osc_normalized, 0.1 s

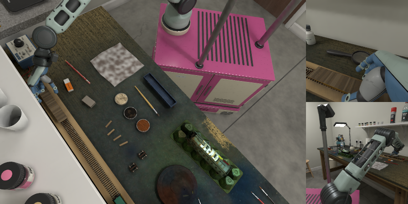R 775 647 63, -39 43 -82, 71 71 4, 35, tips 13 7 105, 12 72 106, 5 37 62, -9 34 56, -18 33 50. Camera 403 968 803, -5 -43 -90, -99 -9 9

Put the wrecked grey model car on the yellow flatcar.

[-0.092, 0.015, 0.077, 0.008, -0.004, 0.004, -0.19, 0.000, 0.000, 0.000, 0.000, 0.000, 0.000, 0.000, 0.000, 0.000, 0.000, 0.000, 0.000, 0.000, 0.000, 0.000]
